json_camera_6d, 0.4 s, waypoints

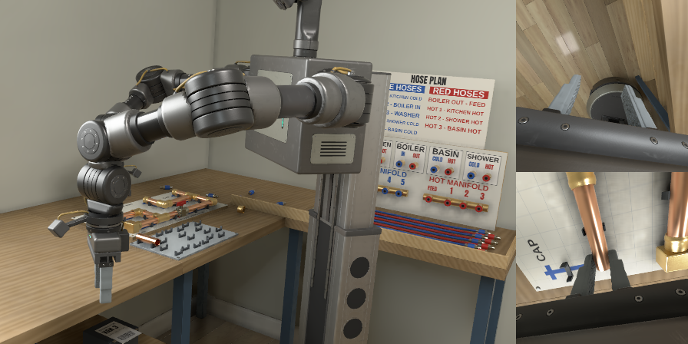R -459 140 1706, -7 98 20, 85 16 -49, 20. L -297 223 1034, -7 98 20, -40 -22 89, 60. Base. Camera 542, 7 -98 -20
{"right": {"position": [-0.459, 0.140, 1.706], "rotation": [0.516, -0.141, 0.845, 0.854, 0.163, -0.494], "gripper": 0.020}, "left": {"position": [-0.297, 0.223, 1.034], "rotation": [-0.916, 0.017, -0.402, -0.396, -0.216, 0.893], "gripper": 0.060}, "base": [0.000, 0.000, 0.000]}

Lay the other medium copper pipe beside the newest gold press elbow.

{"right": {"position": [-0.453, 0.139, 1.716], "rotation": [0.522, -0.145, 0.841, 0.850, 0.171, -0.498], "gripper": 0.000}, "left": {"position": [-0.296, 0.223, 1.034], "rotation": [-0.915, 0.022, -0.402, -0.397, -0.214, 0.893], "gripper": 0.060}, "base": [0.000, 0.000, 0.001]}
